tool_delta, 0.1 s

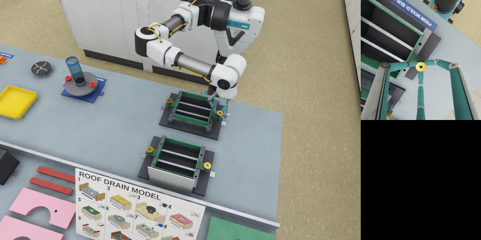R 229 934 682, 0 100 0, 97 0 -24, 24, tips 0 -18 198, 16 9 198, -16 9 198. Base. Camera 1861, 4 83 56, 100 -5 0

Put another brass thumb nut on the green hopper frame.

R500500499500500475487t500499500i501500500m499500500 B500500500
